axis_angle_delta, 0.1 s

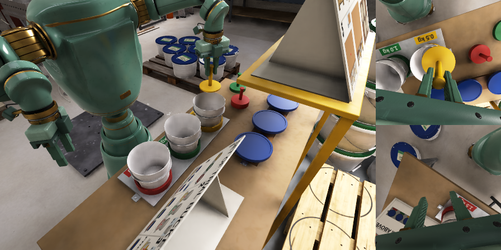R 371 -360 1017, 9 -10 -99, -71 69 -13, 46. L 492 182 1059, -1 1 -100, 50 87 0, 21. Base. Camera 856 -422 1432, -46 57 -68, 80 60 -4

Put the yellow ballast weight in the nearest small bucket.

right position: 0.0 0.0 0.0; rotation: 0.97 -0.25 0.07 0.1
left position: 1.7 -3.1 -2.7; rotation: -0.51 -0.85 -0.13 0.5; gripper: 0.0
base: 0.0 0.0 0.0
